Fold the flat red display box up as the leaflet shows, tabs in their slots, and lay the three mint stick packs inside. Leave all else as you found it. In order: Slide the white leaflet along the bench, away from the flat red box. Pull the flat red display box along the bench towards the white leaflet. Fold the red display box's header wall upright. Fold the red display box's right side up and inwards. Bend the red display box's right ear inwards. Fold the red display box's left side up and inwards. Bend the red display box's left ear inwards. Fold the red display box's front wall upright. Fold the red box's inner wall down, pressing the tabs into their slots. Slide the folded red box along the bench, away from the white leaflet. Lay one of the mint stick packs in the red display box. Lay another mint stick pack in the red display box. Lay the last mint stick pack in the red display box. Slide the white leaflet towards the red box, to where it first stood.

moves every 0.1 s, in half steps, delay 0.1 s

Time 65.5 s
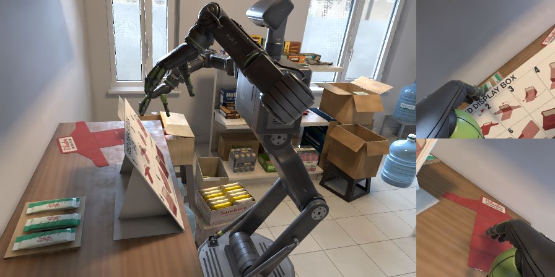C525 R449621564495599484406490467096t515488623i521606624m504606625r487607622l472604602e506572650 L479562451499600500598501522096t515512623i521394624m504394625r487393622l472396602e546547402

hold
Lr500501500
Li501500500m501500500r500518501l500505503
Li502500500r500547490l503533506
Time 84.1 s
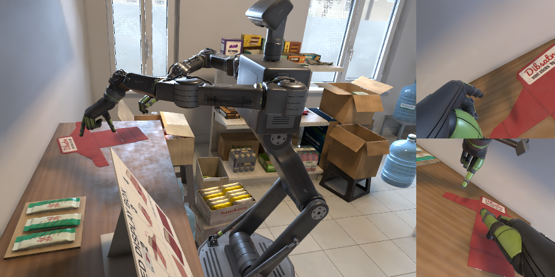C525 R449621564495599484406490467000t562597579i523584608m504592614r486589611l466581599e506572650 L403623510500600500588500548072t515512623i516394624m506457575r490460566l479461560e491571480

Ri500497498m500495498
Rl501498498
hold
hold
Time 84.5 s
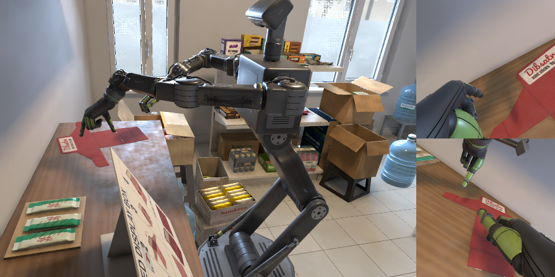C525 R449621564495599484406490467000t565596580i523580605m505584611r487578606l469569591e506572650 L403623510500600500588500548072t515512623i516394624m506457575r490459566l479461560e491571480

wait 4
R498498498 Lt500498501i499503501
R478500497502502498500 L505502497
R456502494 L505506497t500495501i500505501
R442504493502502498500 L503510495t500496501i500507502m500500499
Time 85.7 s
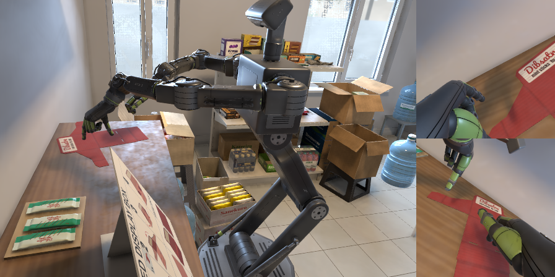C525 R433623563497599487405494470000t565596580i523580605m505584611r487578606l469569591e497573644 L403626509500600500588500548059t515504625i515405626m506457574r490460566l479461560e491572480

R444504494502502498500e468500470 L505512497t500495499i500502499m500500501
R444504494504504499500e466498468 L505514497t500499499
R444504494504504499500e468498468 L505514497t500497500i500503500r501500500
R444504494502504498500 L505516495t500496499i500504498
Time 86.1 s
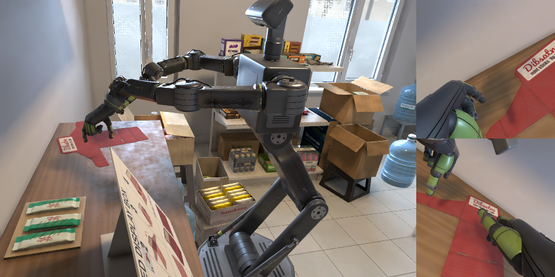C525 R420625562499599489404496472000t565596580i523580605m505584611r487578606l469569591e490573637 L403629509501600500588500548053t515500625i515407625m506457575r490460566l478461560e491574480

R444500496502504498500 L503514495i500505495
R444502496504502499500 L505522497t500496497i500505494
R444502494504502499500 L504532499t500495493i500504492
R444502494502504498500 L504546499t500496493i500503494
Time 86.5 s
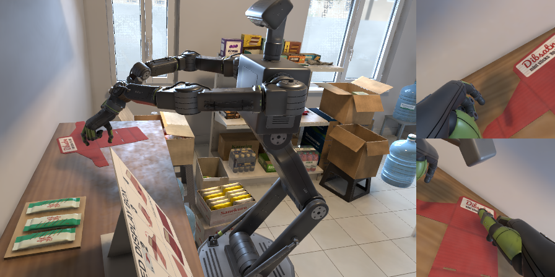C525 R407626562501600492403499474000t565596580i523580605m505584611r487578606l469569591e483574630 L403634509500600500588500548044t515495623i515414620m506457575r491460566l479461560e491576480

R448502495502504498500 L505552497t500497494
R468502495 L507534497t500497499i500502500m500500499
R492498498 L506510499t499499498i499500500
Lt500499498i500499500
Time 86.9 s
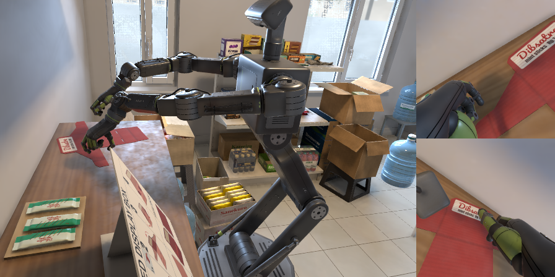C525 R398627561502600493403501476000t565596580i523580605m505584611r487578606l469569591e478574621 L403643509501600500588500548038t515490616i515417615m506457574r491460566l479461560e492582483

Lt500500498i500499500
hold
Lm500500501
R501498496 L503498495
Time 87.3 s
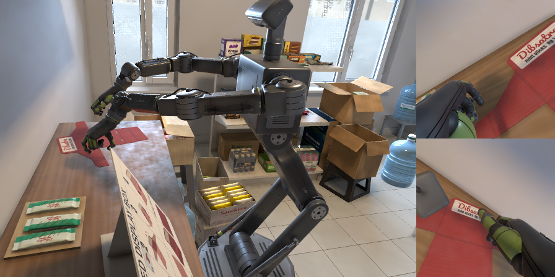C525 R398627561502600493403500476000t565596580i523580605m505584611r487578606l469569591e478574622 L403643509500600500588500548038t515490614i515417615m506457574r491460566l479461560e492582483

L506498493
R503498497
hold
hold
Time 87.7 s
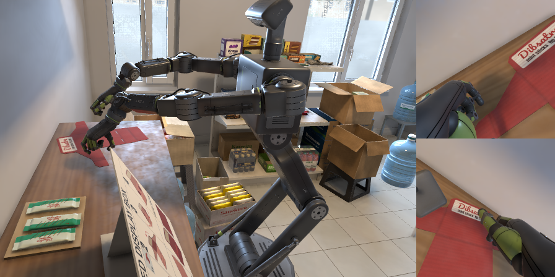C525 R398627561502600493403500476000t565596580i523580605m505584611r487578606l469569591e478574621 L403643508500600500588500548038t515490614i515417615m506457575r491460566l479461560e492582482

L505500497
L505514497
L505528497
L504530499
L505522497
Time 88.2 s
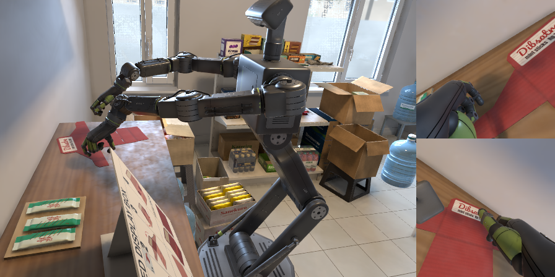C525 R398627561502600493403500476000t565596580i523580605m505584611r487578606l469569591e478575621 L403647508501600500588500548038t515490614i515417615m506457575r491460566l479461560e493584484

L507518497502500502500
L507514497
L505508497
hold
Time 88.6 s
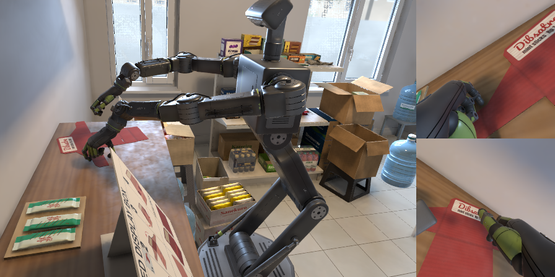C525 R398627561502600493403500476000t565596580i523580605m505584611r487578606l469569591e478575621 L403651508500600500588500548038t515490614i515417615m506457575r491460566l479461560e493586485

hold
hold
L507506497t500497498i500501500
L507508497502502502500t501494499i501506499m500500498r500500499l500499499
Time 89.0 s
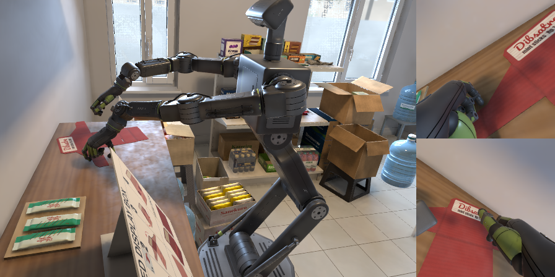C525 R398627561502600493403500476000t565596580i523580605m505584611r487578606l469569591e478575621 L403651508500600500588500548038t515490614i515417615m506457575r491460566l479461560e494587486

L507510497t501490499i502511498m500500497r500500497l501500497
L507510497t501489499i502513498m500500497l501500497
Lt501490499i501508498m500500497r499500497l501499497
Lt501493499i500503498m500500497r499500497l501500497
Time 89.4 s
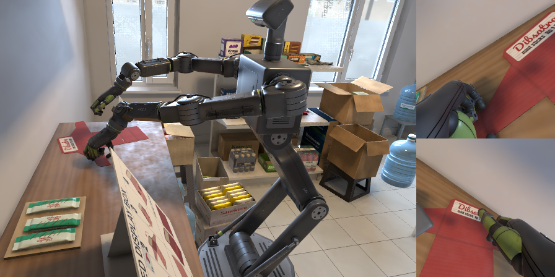C525 R398627561502600493403500476000t565596580i523580605m505584611r487578606l469569591e478575621 L403652508498600501588501547026t515483612i516427613m506456572r491460563l479461557e493587484

Li500503498m500500497r500500497l500500498
Lt501493498m500500497r500500497l500500498
Li501504498m500500497r500499497l500500498
Lm500500497l500499498
R502500490 L505502495i501504498m500500497r500499498l500499498
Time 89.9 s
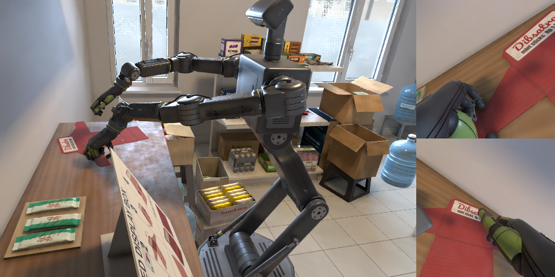C525 R398627561502600493403500476000t565596580i523580605m505584611r487578606l469569591e478575621 L403652508499600501588501547026t515483611i516427611m506456567r490460559l479460553e493587484

R499504475 L505498495m500500497r500499498
R498508463 L506496493t500493498m500499498l500499499
R497510458e483498467 L507496487498500498500i500505498r500499499l500499499
R498510461e486500470 L513496478m500499499
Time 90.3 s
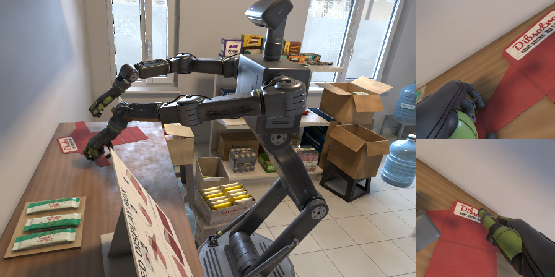C525 R397628556502600493403500476000t565596580i523580605m505584611r487578606l469569591e476575618 L403652508499600501588501547026t515482610i517426611m506456564r490458557l478459551e493587483

R498506461 L518496473500502498500r499499499
R500508461 L520496467500504500500
R498510461 L522496464500506500500
R498510461 L523496460500506500500
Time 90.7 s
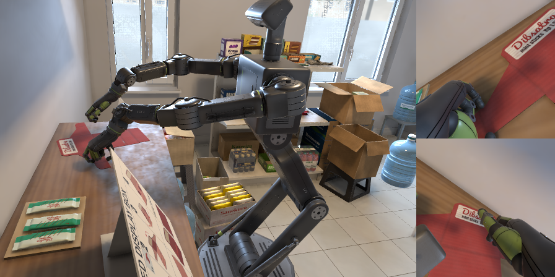C525 R396631548502600493403500476000t565596580i523580605m505584611r487578606l469569591e473576612 L406652503500600500589500546027t515482610i516425611m506455563r490457556l478458551e493587474

R498510461 L524496456500506500500
R498510463 L526496455500506500500
R496510462 L529498451500508498500
R498508461 L530498447500508498500
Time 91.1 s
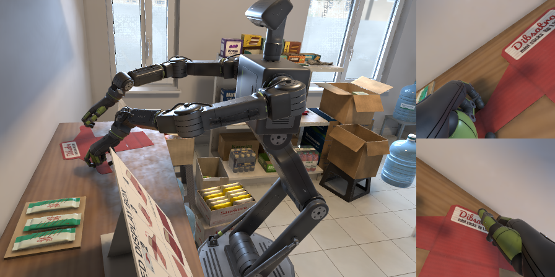C525 R395634540502600493403500476000t565596580i523580605m505584611r487578606l469569591e471578605 L410652494499600500591501542027t515482610i516425611m506455563r489457556l478458551e494587459

R498508461 L531498443502508500500
R498510461 L532498439502508500500
R498510461 L535498436500510498500
R498510463 L535498436500510498500
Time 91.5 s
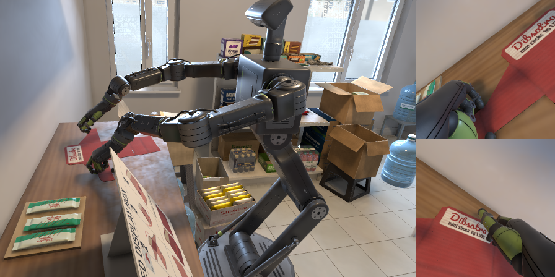C525 R394636532502600493403500476000t565596580i523580605m505584611r487578606l469569591e469579597 L416652482499600500593501536027t515482610i516425611m506455563r489457556l478458551e499587443

R498508463 L534498440500510500500
R498510463e496502454 L531498445500508500500e532490448
R498510463 L530498449500508500500
R496508462 L527498453500508500500
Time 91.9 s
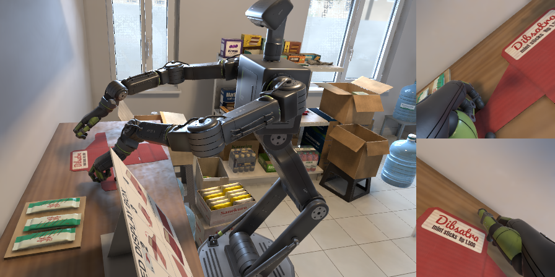C525 R393639523502600493403501476000t565596580i523580605m505584611r487578606l469569591e468581589 L423652469499600500596500530027t515482610i516425611m506455563r489457556l478458551e507585429

R498510463 L524498456500508498500
R498510463 L523498460500506498500
R498510463 L522498464500504500500
R498508465 L520498467500504500500
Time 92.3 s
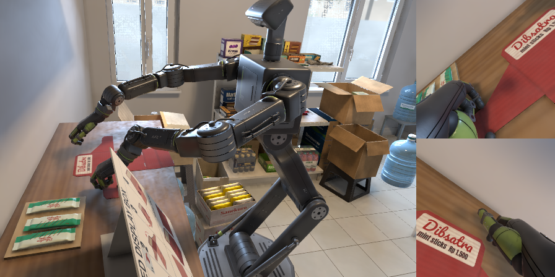C525 R392642515502600493403501476000t565596580i523580605m505584611r487578606l469569591e468582579 L428652459500600500597500524027t515482610i516425611m506455563r489457556l478458551e514584421

R498508465 L517496471500506500500
R500510465 L515496479
R500510463 L511498488500502500500
R498506473 L505498495
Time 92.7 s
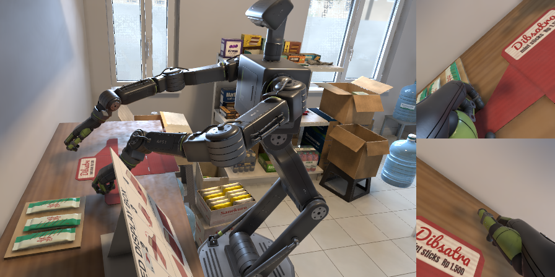C525 R391644507502600493403501476000t565596580i523580605m505584611r487578606l469569591e470584568 L431652452500600500598500521027t515482610i516425611m506455563r489457556l478458551e519584416

R501502488
hold
hold
hold
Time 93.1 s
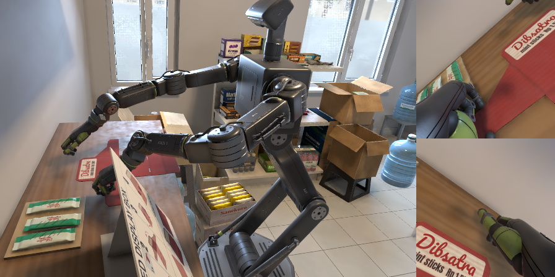C525 R390646503502600493403500476000t565596580i523580605m505584611r487578606l469569591e471584561 L432652451500600500598500521027t515482610i516425611m506455563r489457556l478458551e519584415

hold
hold
R507494508 L501498504
L501498506
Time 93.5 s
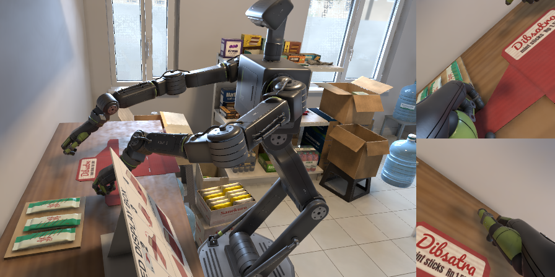C525 R390646503502600493403500476000t565596580i523580605m505584611r487578606l469569591e471584561 L432652451500600500598500521027t515482610i516425611m506455563r489457556l478458551e519584415

hold
hold
hold
R505506503 L502482502499500504500
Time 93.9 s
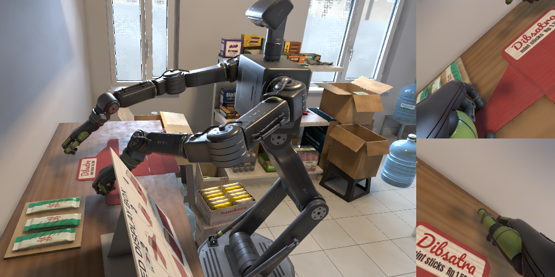C525 R390645503502600493403500476000t565596580i523580605m505584611r487578606l469569591e471584562 L432652452500600500598500521027t515482610i516425611m506455563r489457556l478458551e519584416

R504514501500498500500 L502468502496500507500e501486496
R504518501500496500500 L502460502496500507500e504480493
R506516501500496502500 L503462503498500508500e506482491
R505518503500496502500 L504464501498500510500e506492493
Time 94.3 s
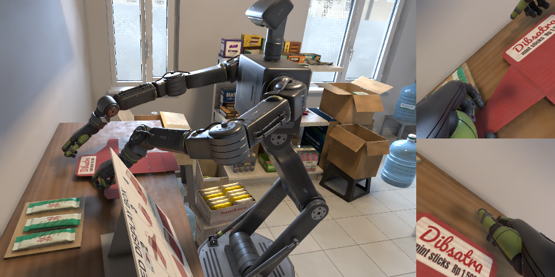C525 R390649503502600493403500474000t565596580i523580605m505584611r487578606l469569591e472586560 L432646452495600499598505521027t515482610i516425611m506455563r489457556l478458551e520581414

R506514501500496500500 L502464502496500509500e505494495
R514508503500498500500 L502476502e500492498
R523502507 Le498498502
R528500514
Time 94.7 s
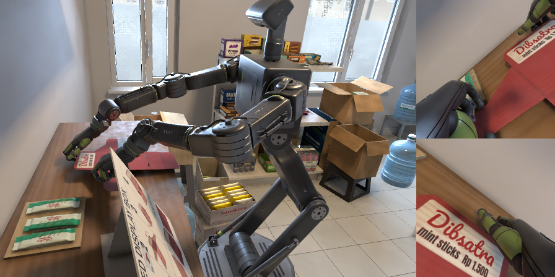C525 R392652503502600494404500472000t565596580i523580605m505584611r487578606l469569591e472588561 L432641451490599497597510520027t515482610i516425611m506455563r489457556l478458551e521579413

R528496512
R528498510 Lt499494498i501506498
R527498508e496494528 L502502502
R519498506 L502516500500500498500
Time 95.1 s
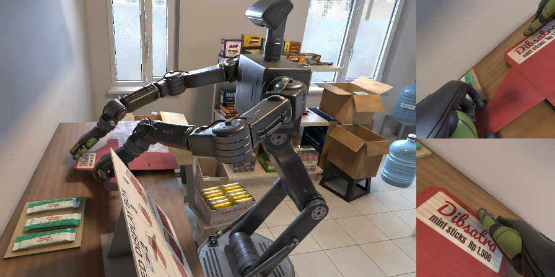C525 R397652505501600493404500472000t565596580i523580605m505584611r487578606l469569591e470588571 L431641452490599497597510520027t514482610i516425611m506455563r489457556l478458551e521579413

L502530502501500496500
L502538502503500497500
L502536502503500497500t501495499i501504499
L502524502500500498500t500498500i500501500
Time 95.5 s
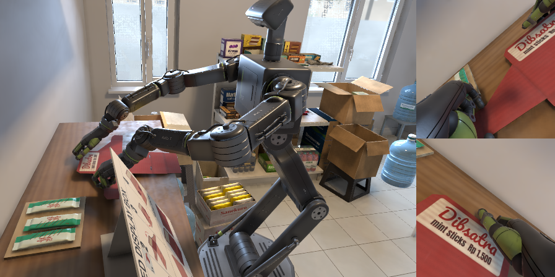C525 R398652505502600493404500472000t565596580i523580605m505584611r487578606l469569591e469587573 L431648452493600498598508521027t513482609i516426610m506455563r489457556l478458551e521582414

L502508502t500501502i500499502
Lt498502505i499498505
L503490503t500501501i500499501
L503470503t501505505i500493506m500501505r500500503l500501504
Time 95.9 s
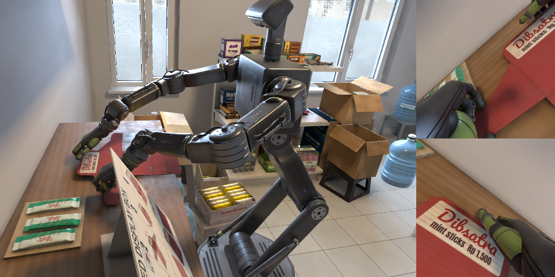C525 R398652505502600493404500472000t565596580i523580605m505584611r487578606l469569591e469587573 L432650452493600498598507520029t513484613i516424614m506455563r489457556l478458551e520584414

L507450508502498500500t501507506i499491507m500501506r500501504l500501503e499476496
L522452529513488505500t501507506i499492506m500500506r500502507l501502506e506482491
L540466558525480510500t501506504i500495503m500500506r500501504l501501503
L555478576532474511500t501504503m500500505r500499503l500500503
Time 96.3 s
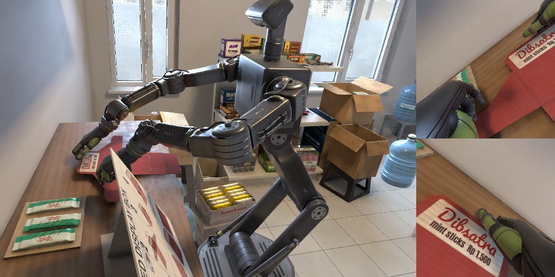C525 R398652505502600493404500472000t565596580i523580605m505584611r487578606l469569591e469587573 L434642456490599504596508527040t514491619i515415621m506456569r490459562l478460556e522580413

L561484585538470513500t501504503i500498502r500500502l500500502
L564490588540468513500i500499502m500500502r500500502
L564492590540468513500i500498502e504544511
L562494590538468513500t500501501r500501501l501500501e496548520
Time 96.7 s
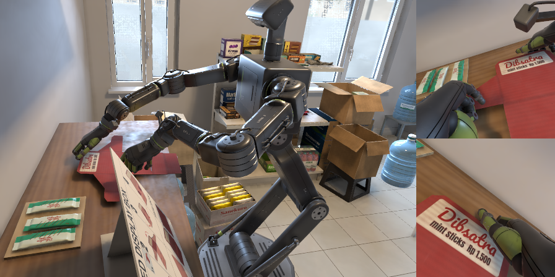C525 R398652505502600493404500472000t565596580i523580605m505584611r487578606l469569591e469587573 L447639475477593528587507549046t515495622i515412623m506456574r490459564l478461558e525587412

L558500582536470512500t500501501e494554527
L540522558526478510500r500501501e499552524
L523544534515488505500
L509546514
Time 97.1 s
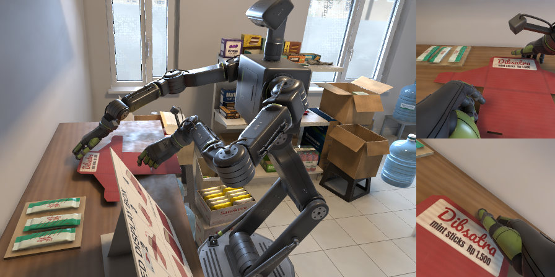C525 R398652505502600493404500472000t565596580i523580605m505584611r487578606l469569591e469587573 L456641490463583542576501565048t515496623i515410624m506456574r490460565l479461559e525598416

L503534505
L502524500
L502520500
L502510500
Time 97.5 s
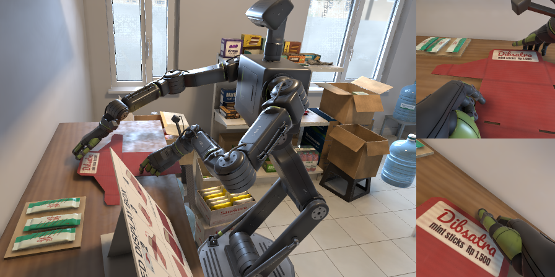C525 R398652505502600493404500472000t565596580i523580605m505584611r487578606l469569591e469587573 L457649491462582543575500566048t515496623i515410624m506456574r490460566l479461559e526603418

Lt499500500
hold
Lt498500500i499501501
Lt497500500
Ri500500499
R500498500 Lt497500500i499500500
